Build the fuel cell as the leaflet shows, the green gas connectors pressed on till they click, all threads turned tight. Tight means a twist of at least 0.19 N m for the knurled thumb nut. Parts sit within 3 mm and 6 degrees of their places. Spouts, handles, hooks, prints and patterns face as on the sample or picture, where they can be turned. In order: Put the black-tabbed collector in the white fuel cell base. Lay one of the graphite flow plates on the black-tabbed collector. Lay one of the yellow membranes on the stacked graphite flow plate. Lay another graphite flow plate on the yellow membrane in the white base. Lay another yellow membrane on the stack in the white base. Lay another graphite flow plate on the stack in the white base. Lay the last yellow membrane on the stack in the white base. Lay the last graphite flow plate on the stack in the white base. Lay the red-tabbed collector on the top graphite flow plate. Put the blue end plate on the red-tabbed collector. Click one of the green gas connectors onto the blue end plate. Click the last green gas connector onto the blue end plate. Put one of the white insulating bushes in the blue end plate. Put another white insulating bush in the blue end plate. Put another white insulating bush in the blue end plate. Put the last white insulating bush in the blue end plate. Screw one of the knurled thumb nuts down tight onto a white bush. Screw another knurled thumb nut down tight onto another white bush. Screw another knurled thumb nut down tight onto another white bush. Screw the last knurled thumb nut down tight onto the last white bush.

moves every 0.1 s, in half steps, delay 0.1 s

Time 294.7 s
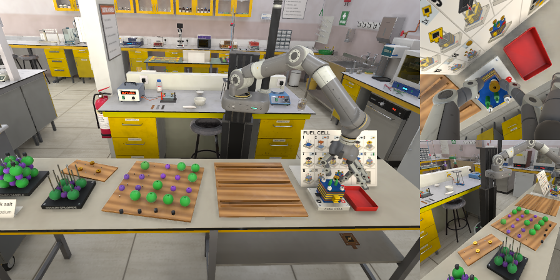C529 R650660466501600500579500438032t500474675i530625657m500530680r470625657e611546546

R535502473m500494498
R545502503m500498499
R541500522
R549498528m500501500
R531498533t500510498
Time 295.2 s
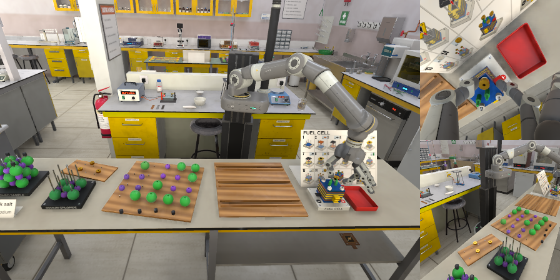C529 R656661464500600500578500438035t500465678i530625657m500523678r470625657e612554543

R482498541t500512497
R441498543t500506498
R450496513t500501500
R475500477
R482504457m500499500
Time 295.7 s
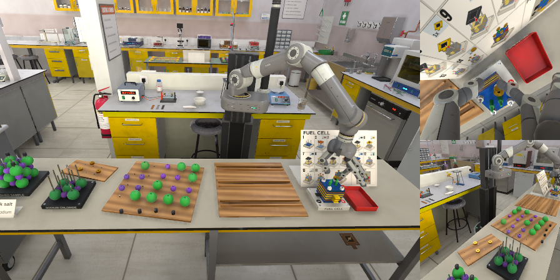C529 R652660471501600500579499438026t500475675i530625657m500524678r470625657e611543548

R477502451t500499500
R497500453
R528500466m500492499
R545502493m500497500
R540500517m500499500
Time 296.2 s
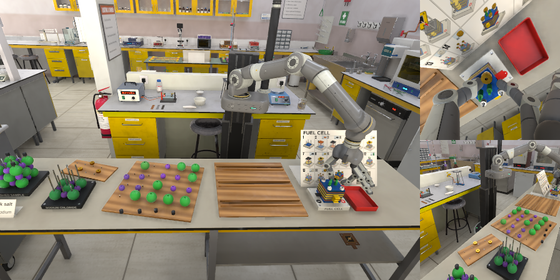C529 R653661460500600500578500438029t500471676i530625657m500524678r470625657e610553542

R547500530m500501500e526504522
R545502536t500509499
R504500542t500513498
R448500546t500509498
R441496523t500502499
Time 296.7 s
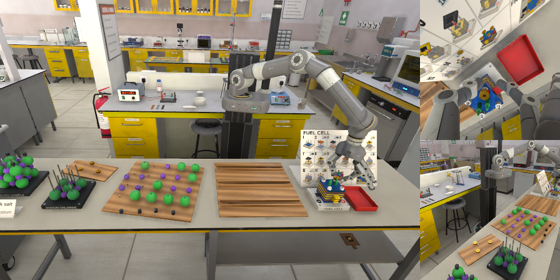C529 R657661470500600500579500438026t500474676i530625657m500524678r470625657e614550547

R466496485t500499500
R483504463t500498500
R475502449
R484498444
R513502452
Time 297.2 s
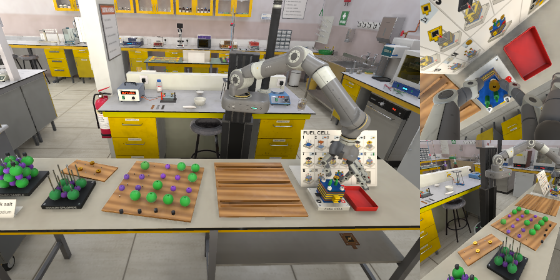C529 R650660465500600500579500439031t500475676i530625657m500529679r470625657e611547546

R539502484m500496499
R544500515
R547498530m500499500
R551500532t500507499
R517500537t500511498
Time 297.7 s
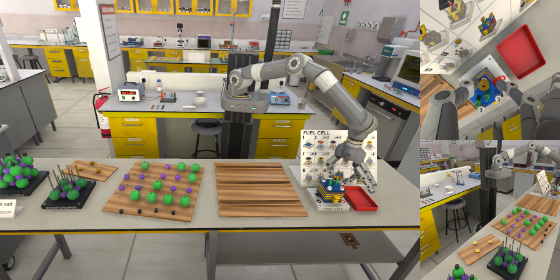C529 R657661464500600500578500438035t500465677i530625657m500524678r470625657e613554543

R460498548t500511498
R438496534t500504499
R458496496t500499500
R491502468t500498500
R503502455
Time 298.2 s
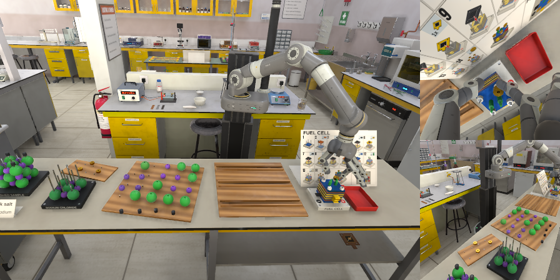C529 R652660471501600500579499438024t500475676i530625657m500522678r470625657e611544548

R500498460499484502500m500503501
R499500482500450500500e495516486
R502500497500426500500
R503500502499420502500
R502498501500420500500
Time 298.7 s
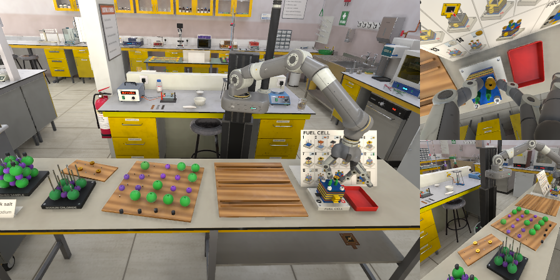C529 R653661465500600500597500475027t500474676i530625657m500524678r470625657e609549543

R500498500500420500500
R501500498498438499500
R500500500500472500500
R497498500500494500500
R500500500
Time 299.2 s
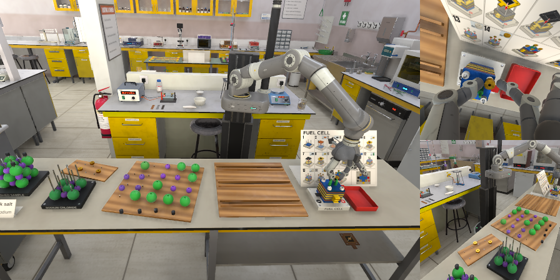C529 R653660465500600500596500527027t500474676i530625657m500524678r470625657e605548540

R500500500
Rt500504500m500494500
R498500499
Rt500504500
Rt500501500m500498499
Rt500506498i500497503m500489496r500497503
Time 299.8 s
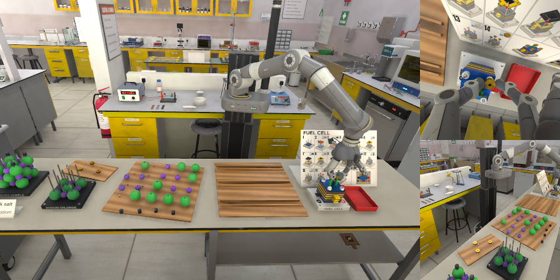C529 R653661465500600500596500527021t500476676i530625657m500521679r470625657e605548540

Rt500512495i500493506m500480491r500493506
Rt500516493i500493506m500474488r500493506
Rt500515494i500492506m500475489r500492506
R497498500500522500500t500515494i500492506m500475489r500492506
R499498502500562500500i500492506r500492506
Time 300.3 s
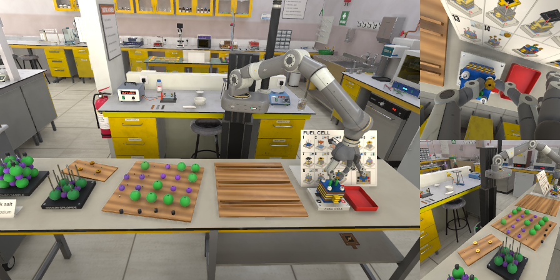C529 R653661465500600500597500525018t500478675i530616664m500519678r470616664e605548540

R500498500500586500500i500492505r500492505
R499498502500594500500i500492505r500492505
R497498500500594500500i500492505r500492505e527506517
R499498502500594500500i500492505r500492505
R499498502500594500500i500493504r500493504
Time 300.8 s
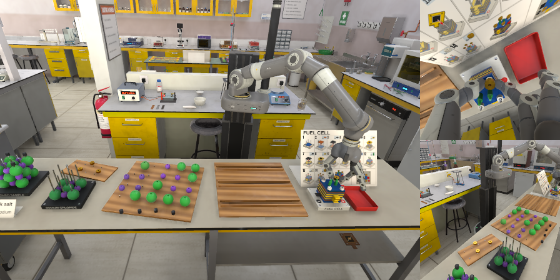C529 R653661465500600500583500445018t500478675i530605672m500519678r470605672e610549544

R497498500500596500500
R499498502500574500500
R499498502500534500500r500498501
hold
hold
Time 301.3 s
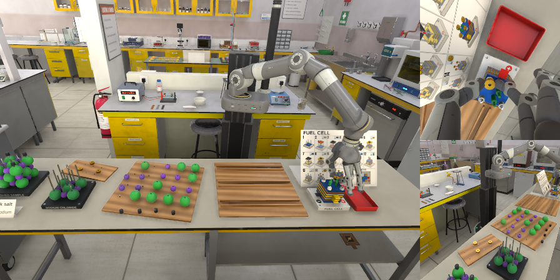C529 R653661464500600500537500407018t500478675i530599675m500519678r470599675e615551547

R499496502t500511496i500499500m500481493
R499496502500494500500t500504499m500493498
R499496502500458500500t500499500i500501500m500501500r500501500
R499496502500418500500t500498500i500501500m500502500
R499498502502400501500t500497500m500502500
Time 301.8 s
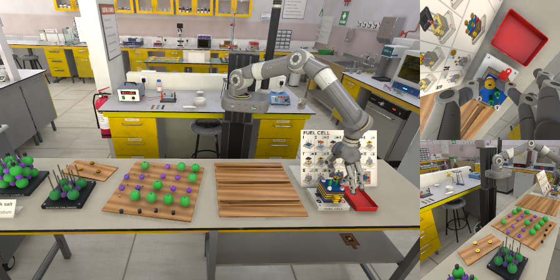C529 R652660465500600500558499418021t500477675i530599675m500521678r470599675e614550546

R500500500502398501500m500501499e481498486
R500502500500398500500r500499500
R500500500500406500500t500500499
R498498499500442500500
Rt500499500i500507496m500502500r500508495
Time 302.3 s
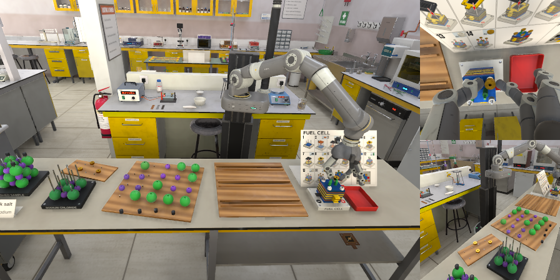C529 R652660465500600500600500497024t500475675i530599675m500523678r470598675e608549542

R502500501500498500500t500499500i500509494r500510494
Rt500499501i500512492r500513492
Rt500502501i500521485m500497500r500521485
R498500499t500503501
Rt500504501m500496501
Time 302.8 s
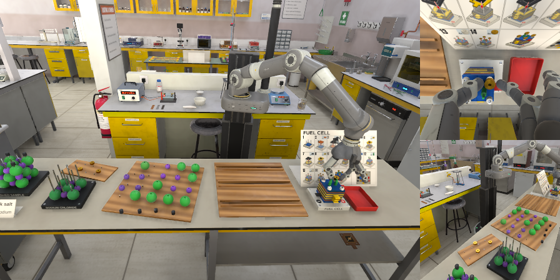C529 R653660465500600500600500500025t500475675i530618663m500523678r470617663e607548541

Rt500504500m500496500
Rt500501500m500499500
Rt500512495i500500499m500481492r500499501
Rt500525488i500497503m500463480r500495504
Rt500534482i500493506m500452469r500492507
R499498502500504500500i500492506m500453471r500492506
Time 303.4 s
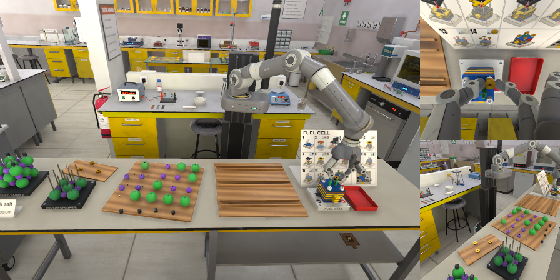C529 R653661465500600500600500500017t500478675i530620661m500519677r470623659e607549541

R500498500500520500500i500492506m500453471r500492506
R500498500500536500500i500493505r500492506
R500498500500544500500i500493505r500492505
R500498500500544500500r500492505
R500498500500526500500r500493505
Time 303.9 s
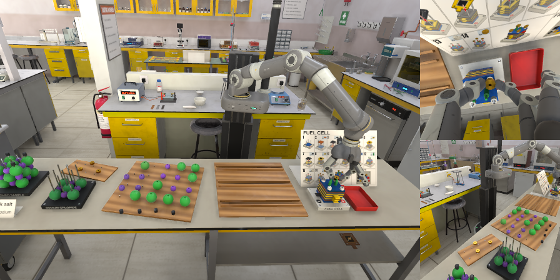C529 R652661465500600500597500477016t500479675i530610669m500519677r470611668e608549542

Ri500500499r500492505
R500498500500502500500i500501499r500495503
Ri500501499r500501499
R500498500500504500500i500495503r500501499
R500498500500520500500r500499500
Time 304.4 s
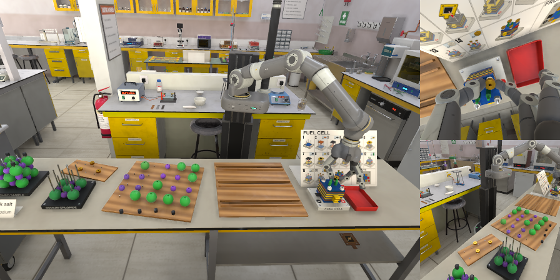C529 R652661465500600500594500466016t500479675i530607670m500519677r470602674e609549542

R500498500499536502500
R500498500499542502500r500496502
R500498500500540500500e514504511
R500498500500526500500i500499500r500496502
hold
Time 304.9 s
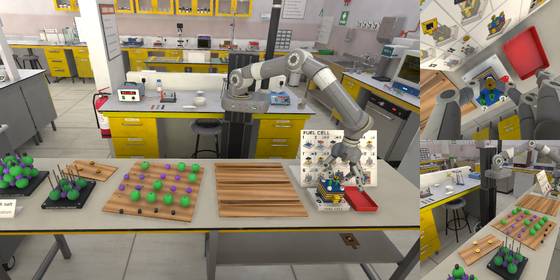C529 R652661465500600500580500440016t500479675i530602674m500519677r470599675e611550544

Ri500498500
Ri500497501r500498500
R500498500500504500500i500496502
R500498500500520500500i500495502r500498500
R500498500500536500500
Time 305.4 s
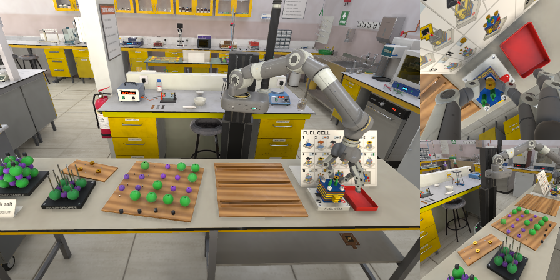C529 R652661465500600500576500435016t500479675i530598675m500519677r470595676e612550545

R500498500500542500500
R500498500500540500500
R500498500500524500500
R500498500500508500500
hold
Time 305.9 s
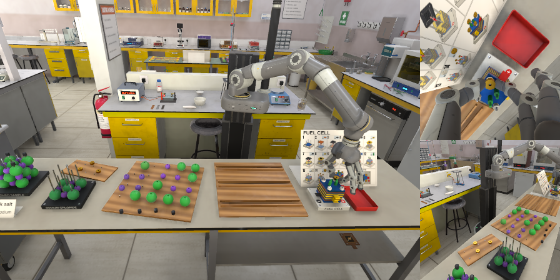C529 R653661465500600500554500416016t500479675i530594676m500519677r470594676e614550546

R500498500500502500500
hold
Rt500525488m500462480
R500496500t500509497m500486495
R500496500500494500500t500499500m500501500
R500496500500458500500t500498500m500502500
R499498502500422500500t500498500m500502500
R497500500500406500500
